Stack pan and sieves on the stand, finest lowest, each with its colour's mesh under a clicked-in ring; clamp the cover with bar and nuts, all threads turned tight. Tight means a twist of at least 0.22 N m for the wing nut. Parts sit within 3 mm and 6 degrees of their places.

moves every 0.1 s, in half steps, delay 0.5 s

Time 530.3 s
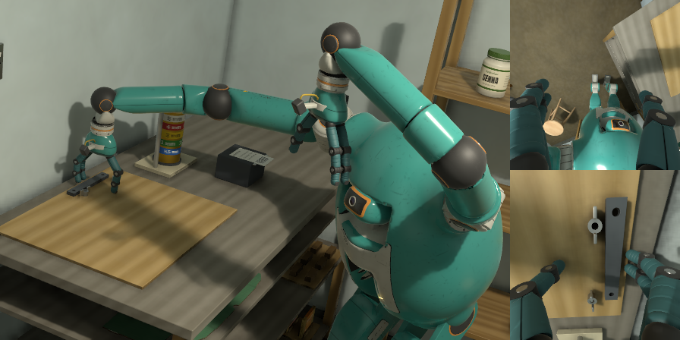C523 R430738748499600501408499540089t500447645i512552647m488552647e504674762 L553645606500600500445500584126t500575645i512426647m488426647e608621570

R513500494i500499500m500495500
R513500494i500501500m500499500
R512500495t500501500m500501500
R512500495t500502500
R512500495t500500501i500497500m500497500
R509502496t500504500i500494500m500494500
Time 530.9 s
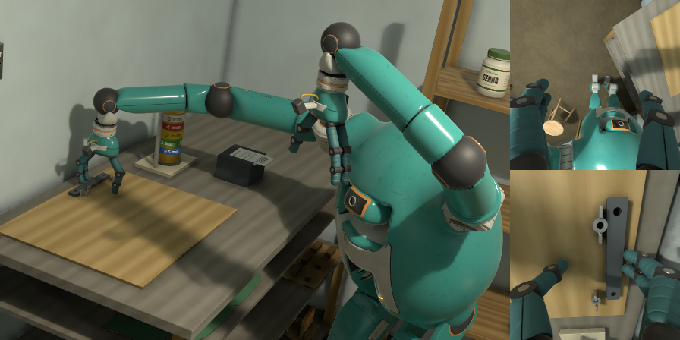C523 R433738747499600501408498540079t500452645i512549646m488548647e506673765 L553645606500600500445500584126t500575645i512426647m488426647e608621570

R502502501t500503500
R490500506t500504499i500495500m500494500
R479500509t500503500i500496500m500495500
R473500510t500505500i500494500m500495500
R476500509t500498500i500500501m500502500
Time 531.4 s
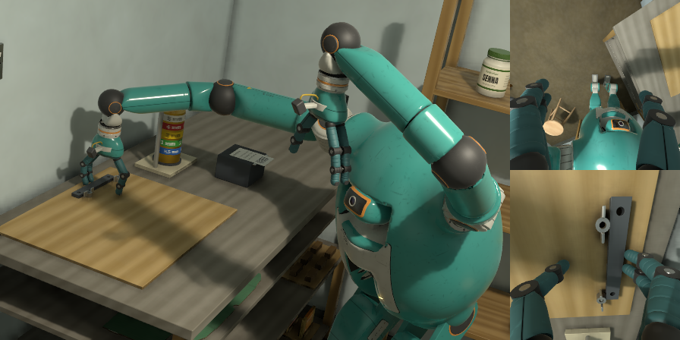C523 R436738746499600501408498540077t500453646i512548646m488547646e507672768 L553645606500600500445500584126t500575645i512426647m488426647e608621570

Ri500501500
R496500502
hold
hold
Rt500503495i500496494m500496494
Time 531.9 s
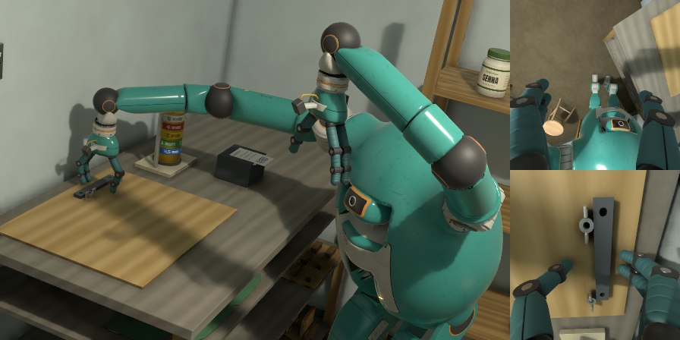C523 R431738748499600500408499540065t500459645i512542647m488540646e504674762 L553645606500600500445500584126t500575645i512426647m488426647e608621570

Rt500508491i500488484m500488484
Rt500511485i500489485m500488485
Rt500511488i500490490m500490490
Rt500508493i500497497m500497497
Ri500496499m500496499
Rt500503500i500496500m500496500
